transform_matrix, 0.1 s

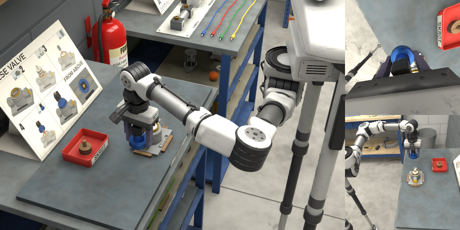R 659 137 1009, 0 0 -100, 92 -40 0, 57. Base. Camera 480 1257 1997, 6 -78 -62, -100 -7 0
matrix: 0.400 0.917 0.001 0.659 0.917 -0.400 -0.003 0.137 -0.002 0.002 -1.000 1.009; gripper: 0.057
base: 0.000 0.000 0.000

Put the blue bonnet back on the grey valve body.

matrix: 0.392 0.920 0.001 0.652 0.920 -0.392 -0.003 0.099 -0.002 0.002 -1.000 1.027; gripper: 0.045
